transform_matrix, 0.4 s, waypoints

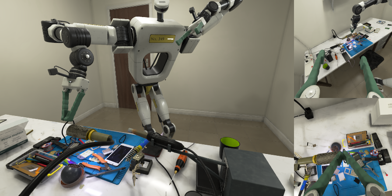R 504 -662 209, 31 -36 -88, -76 -65 0, 0. L 417 -8 518, 33 -80 -50, -92 -16 -36, 124. Camera 1110 -611 441, -86 42 -30, 45 89 -3
right matrix: 0.571 -0.762 0.306 0.504 -0.672 -0.648 -0.359 -0.662 0.472 -0.001 -0.882 0.209; gripper: 0.000
left matrix: -0.208 -0.921 0.329 0.417 -0.576 -0.156 -0.803 -0.008 0.791 -0.357 -0.498 0.518; gripper: 0.124

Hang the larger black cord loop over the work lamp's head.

right matrix: 0.571 -0.762 0.306 0.535 -0.672 -0.648 -0.359 -0.635 0.472 -0.001 -0.882 0.208
left matrix: -0.209 -0.921 0.328 0.417 -0.575 -0.156 -0.803 -0.008 0.791 -0.356 -0.498 0.518
